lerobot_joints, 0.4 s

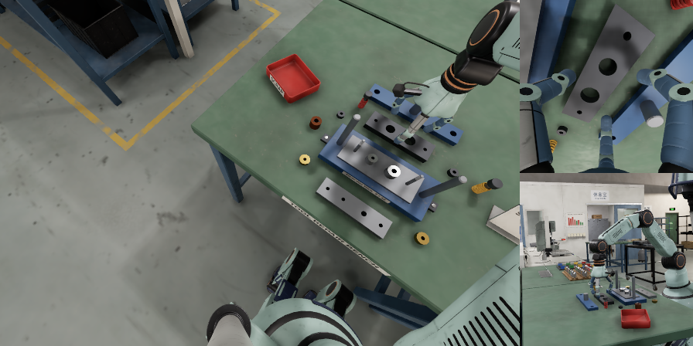R joints -15 27 82 -3 61 17, 520 143 42, 0 0 -100, 100 0 0, 87, tips 0 -52 147, 45 25 146, -45 26 147. Torso joints 160. Base. Camera 25 245 534, 28 22 -93, 62 -78 0
{"j1.pos": -15.4, "j2.pos": 26.6, "j3.pos": 82.2, "j4.pos": -3.5, "j5.pos": 60.8, "j6.pos": 16.6, "grip.pos": 61, "thumb_x.pos": 0.0, "thumb_y.pos": -51.8, "thumb_z.pos": 146.6, "index_x.pos": 45.0, "index_y.pos": 25.5, "index_z.pos": 146.4, "middle_x.pos": -44.7, "middle_y.pos": 25.7, "middle_z.pos": 146.6, "t1.pos": 160.2, "forward.pos": 0.0, "left.pos": 0.0, "turn_left.pos": 0.0}

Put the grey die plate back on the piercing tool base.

{"j1.pos": -15.4, "j2.pos": 27.1, "j3.pos": 83.0, "j4.pos": -3.5, "j5.pos": 59.2, "j6.pos": 16.7, "grip.pos": 62, "thumb_x.pos": 0.0, "thumb_y.pos": -51.8, "thumb_z.pos": 146.1, "index_x.pos": 44.6, "index_y.pos": 26.1, "index_z.pos": 146.0, "middle_x.pos": -45.0, "middle_y.pos": 26.3, "middle_z.pos": 146.2, "t1.pos": 160.3, "forward.pos": 0.0, "left.pos": 0.0, "turn_left.pos": 0.0}
